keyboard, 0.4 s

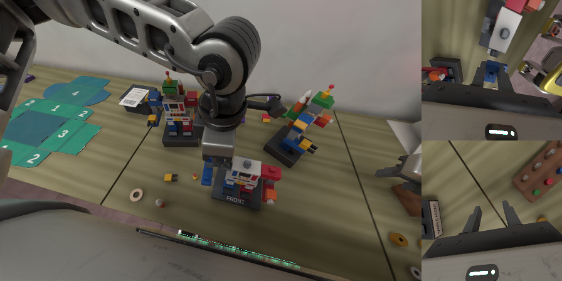R 478 363 139, 24 91 33, 81 0 -59, 47. L 17 282 164, 0 100 0, -13 0 -99, 25. Base. Head 12 54. Camera 456, 0 81 59, 100 0 0

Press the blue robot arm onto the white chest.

L> d13 f8 s2 e5 x24
